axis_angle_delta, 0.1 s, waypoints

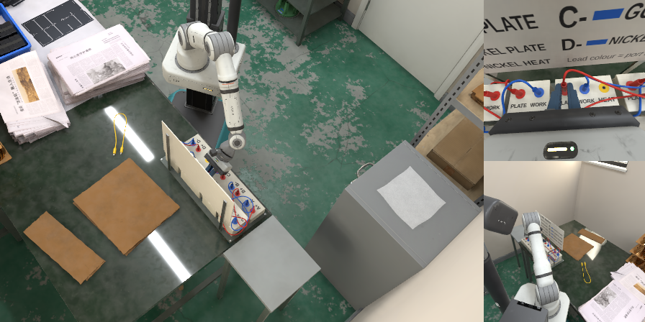R 643 242 125, 58 -41 -71, -57 -82 1, 11. Base. Camera 1522 448 1888, -50 -4 -87, -26 96 10

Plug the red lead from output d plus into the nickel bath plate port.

position: 0.0 0.0 -1.0; rotation: 0.66 -0.25 0.71 0.1; gripper: 0.0
base: 0.0 0.0 0.0
